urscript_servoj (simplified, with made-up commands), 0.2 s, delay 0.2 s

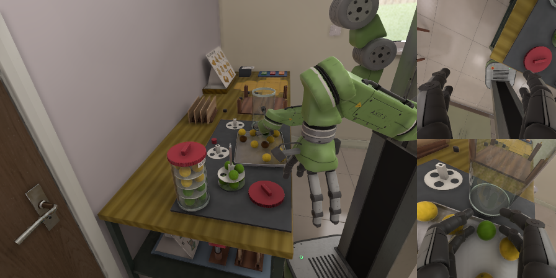R joints 16 -34 29 88 96 97 -42, 259 -458 51, -14 -80 -59, -98 1 22, 46, tips 18 -31 147, 18 31 147, -18 31 146, -18 -32 146. L joints 4 -44 94 68 105 165 -169, 402 222 245, 0 0 -100, 0 -100 0, 126, tips 18 74 147, 18 -74 147, -18 -74 147, -18 74 147. Torso joints 840. Base. Camera 646 591 632, -7 -87 -50, -99 13 -8
right: servoj([0.2767, -0.6003, 0.4981, 1.5360, 1.6771, 1.6867, -0.7381])
right: rq_move(162)
right: set_thumb([0.018, -0.031, 0.147])
right: set_index([0.018, 0.031, 0.147])
right: set_middle([-0.018, 0.031, 0.146])
right: set_ring([-0.018, -0.032, 0.146])
left: servoj([0.0763, -0.7606, 1.6358, 1.1871, 1.8351, 2.8726, -2.9535])
left: rq_move(0)
left: set_thumb([0.018, 0.074, 0.147])
left: set_index([0.018, -0.074, 0.147])
left: set_middle([-0.018, -0.074, 0.147])
left: set_ring([-0.018, 0.074, 0.147])
set_torso([0.840])
set_base([0.000, 0.000, 0.0000])

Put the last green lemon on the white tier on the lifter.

right: servoj([0.2800, -0.5986, 0.4968, 1.5346, 1.6794, 1.6817, -0.7373])
right: rq_move(190)
right: set_thumb([0.018, -0.027, 0.146])
right: set_index([0.018, 0.026, 0.146])
right: set_middle([-0.018, 0.026, 0.145])
right: set_ring([-0.018, -0.026, 0.145])
left: servoj([0.0759, -0.7599, 1.6358, 1.1862, 1.8348, 2.8726, -2.9534])
